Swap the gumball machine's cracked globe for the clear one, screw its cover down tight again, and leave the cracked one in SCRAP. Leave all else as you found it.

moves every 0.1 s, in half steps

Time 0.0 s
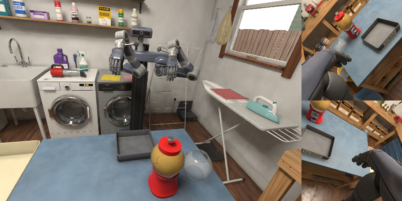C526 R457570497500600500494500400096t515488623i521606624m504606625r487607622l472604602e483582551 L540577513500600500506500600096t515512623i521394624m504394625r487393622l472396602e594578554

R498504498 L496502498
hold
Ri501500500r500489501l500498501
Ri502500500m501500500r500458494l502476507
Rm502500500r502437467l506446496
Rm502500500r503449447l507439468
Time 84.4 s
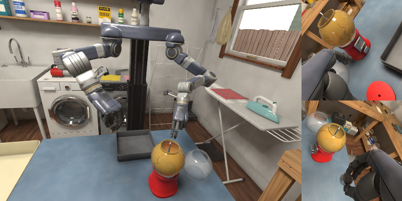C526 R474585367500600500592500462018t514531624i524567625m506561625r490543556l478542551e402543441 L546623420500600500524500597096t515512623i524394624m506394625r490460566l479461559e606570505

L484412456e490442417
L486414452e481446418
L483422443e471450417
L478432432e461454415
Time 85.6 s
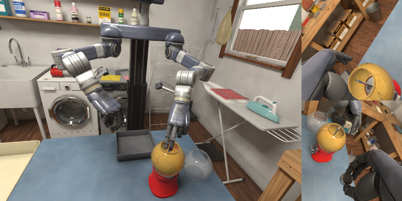C526 R473586366500600500592500462018t515530624i524567625m506560625r490543556l478542551e402543441 L530596370500600501525499597096t515512623i524394624m506394625r490460566l479461559e580549465

L504532506
hold
hold
L500500506500500500500
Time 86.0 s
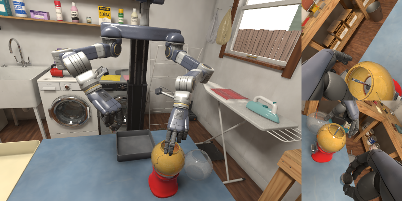C526 R473585367500600500592500462018t515530624i524567625m506560625r490543556l478542551e402543441 L531601369500600500525500597096t515512623i524394624m506394625r490460566l479461559e580551465

L500500506
L500502506t500491501i500504501m500504500
L502508505i500505501m500505500
L504516506t500492501i500505501m500505500
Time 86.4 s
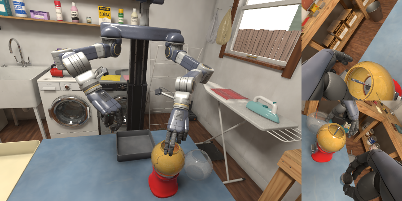C526 R473586366500600500592500462018t515530624i524567625m506560625r490543556l478542551e402543441 L531602368500600500525500597093t516505624i524398625m506397625r490460566l479461559e579552465

L502520507t499494500i500506500m500505500
L502518507t500494500i500505500m500505500
L500510506t500494500i500504500m500505500
L500504506t500493500i500505500m500505500
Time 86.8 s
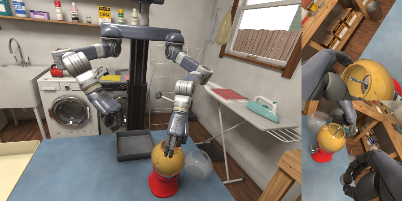C526 R473586367500600500592500462018t515530624i524567625m506560625r490543556l478542551e402543441 L531606368500600500525500597080t515498624i524404625m506403625r490460566l479461559e579554465

L500502506t500498500m500505500
Li500504500m500505500
Rt502517494m500497499 Li500499500m500505500
Lt500497500i500501500m500501500
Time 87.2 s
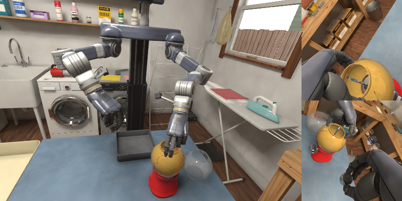C526 R473586367500600500592500462018t515531624i524567625m506561625r490543556l478542551e402543441 L531606368500600500525500597076t515498624i524407625m506408625r490460566l479461559e579554465

Lt500488501i500505501m500503500r500500499l500500499
L501500509t500479500i499509501m500507500r500500497l500500497
Lt501474499i499511501m500511500
Li499511500m500511499r500500497
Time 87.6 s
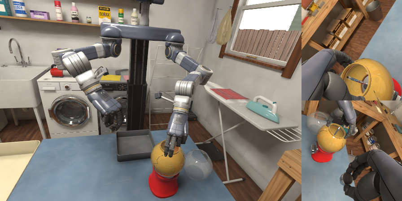C526 R473585367500600500592500462018t515531624i524567625m506561625r490543556l478542551e402543441 L531606369500600500525500597073t515495625i524408626m506408626r490460563l479461557e579554465

L500498506t501477498i499512500r500500497l501499498
L500496506l501499498
L500492506r500500497l501499498
L500484506r500499497l500500498
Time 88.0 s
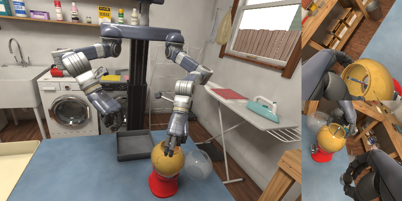C526 R473586366500600500592500462018t515531624i524567625m506561625r490543556l478542551e402543441 L531606368500600500525500597072t515495624i524408625m506408625r490460560l479460554e579554465

L500472506
L500458506r500499497l500500498
L499440508e475472480
L499426508e476460478
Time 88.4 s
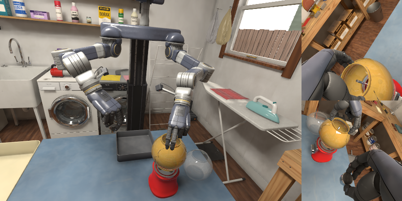C526 R473586367500600500592500462018t515531624i524567625m506561625r490543556l478542551e402543441 L531595368500600500525500597072t516495624i524408625m506408625r490459557l479460552e580550464

L500408506r500499499l500499499e472454477
L500396506e470450478
L495392513
L490398522r500499499l500499499
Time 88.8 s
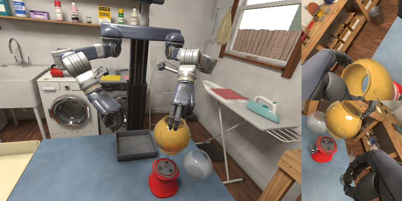C526 R473586366500600500592500462018t515531624i524567625m506561625r490543556l478542551e402543441 L531576369500600500525500597072t516495624i524408625m506408625r490458557l478459551e580538463

L472426547
L454460573e493484495
L446492585e500500500
L445520586e499514497
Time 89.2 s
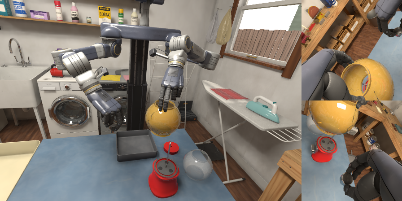C526 R473586367500600500592500462018t515531624i524567625m506561625r490543556l478542551e402543441 L520566384500600499525500597072t516495624i524408625m506408625r490457556l478458551e583533465

Re538502478 L450548580e498528499
L454566573
L458576568
L461578565
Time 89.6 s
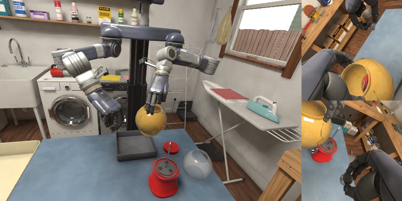C526 R473586366500600500592500462018t515531624i524567625m506561625r490543556l478542551e402543441 L510581399500600500524500597072t516495624i524408625m506408625r490457556l478458551e585540466

L461580565e488546498
L460580564e484542496
L460578564e480546497
L460580564e477550498
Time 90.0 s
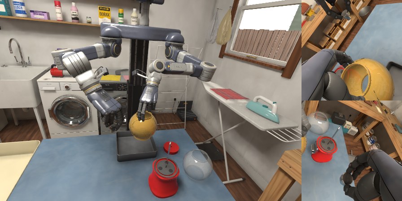C526 R473585367500600500592500462018t515531624i524567625m506561625r490543556l478542551e402543441 L501599412500600500524500597072t516495624i524408625m506408625r490457556l478458551e583549466

L460580564e475552499
L463578561e475548499
L470562548e478538501
L481544536e484528503
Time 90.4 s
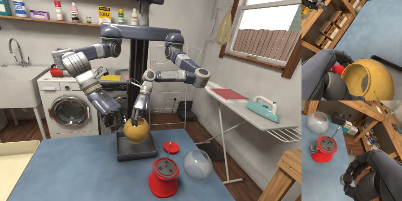C526 R473585366500600500592500462018t515531624i524567625m506561625r490543556l478542551e402543441 L494614423500600500525500597072t516495624i524408625m506408625r490457556l478458551e578559466

L491524520e493514502
Rt504516495 L498508510e500502500
hold
hold
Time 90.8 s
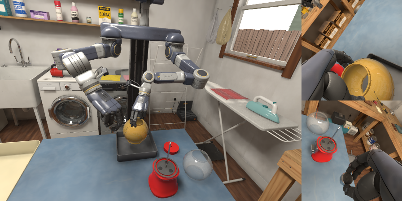C526 R473586366500600500592500462018t515531624i524567625m506560625r490543556l478542551e402543441 L493616424500600500525500597072t516495624i524408625m506408625r490457556l478458551e577560466

hold
hold
L501500503
hold
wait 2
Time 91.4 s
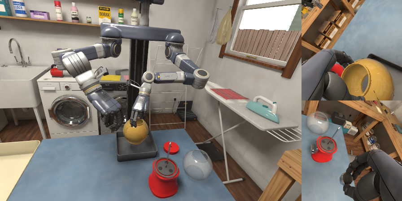C526 R473586367500600500592500462018t515531624i524567625m506560625r490543556l478542551e402543441 L493616424500600500525500597072t516495624i524408625m506408625r490457556l478458551e577560466

L502518507
L504538508
L504552508t500477499
L502556507e497522509
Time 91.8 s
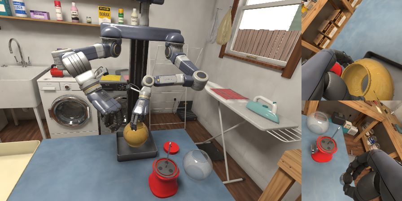C526 R473586367500600500592500462018t515531624i524567625m506560625r490543556l478542551e402543441 L494623424500600500525500597072t515495624i524408625m506408625r490457556l478458551e577565468

L502548507e497516508
L502534507e498512506
L502524507e499508504
L502514507
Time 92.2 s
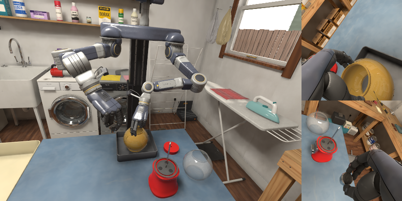C526 R473586366500600500592500462018t515531624i524567625m506560625r490543556l478542551e402543441 L494631425500600500525500597072t515495625i524408625m506408625r490457556l478458551e577568470

L502506505
Rt502516495
L501502504
hold
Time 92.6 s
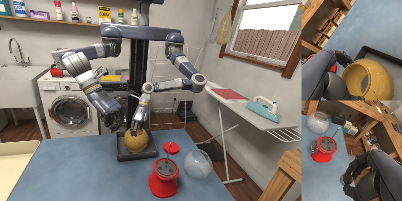C526 R473586367500600500592500462018t515531624i524567625m506560625r490543556l478542551e402543441 L494631425500600500525500597072t515495625i524408625m506408625r490457556l478458551e577568470

L500504506t501483499i499509500m500508499
Lt500494500i500503500m500503500
Lt500501500i500499500m500499500
Lt500502500i500498500m500498500
Lt500503500i500497500m500497500
Lt500504500i500496500m500496500
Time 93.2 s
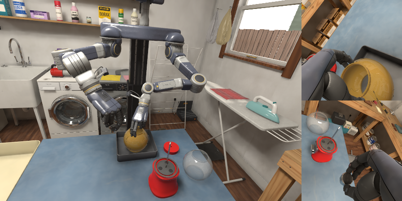C526 R473586367500600500592500462018t515531624i524567625m506560625r490543556l478542551e402543441 L494632425500600500525500597079t515498624i524405625m506405625r490457556l478458551e577569470

Lt500513499i500489499m500489500r500500503l501502503
Lt500513499m500489500r500501503l500501503
Lr500502507l501502506
Lr500501504l500501504
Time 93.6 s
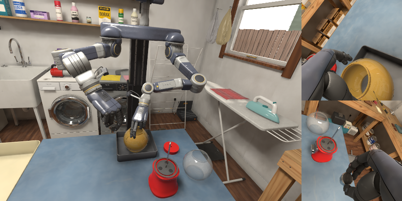C526 R473586367500600500592500462018t515531624i524567625m506560625r490543556l478542551e402543441 L494632425500600500525500597096t515512623i524394624m506394625r490459561l478460555e577569470

hold
Lr500500502l500500502
hold
Lr500500502
Lr500500502l500500501
hold
Ll501500501
Lr500501501
hold
Ll500501501
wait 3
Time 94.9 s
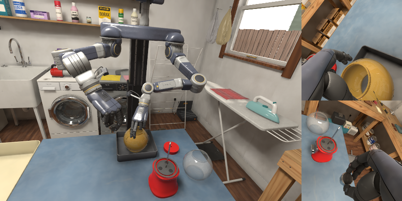C526 R473586367500600500592500462018t515531624i524567625m506560625r490543556l478542551e402543441 L494632425500600500525500597096t515512623i524394624m506393625r490460566l479461560e577569470

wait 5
L501500504
L501496504
L501490504
L503480503
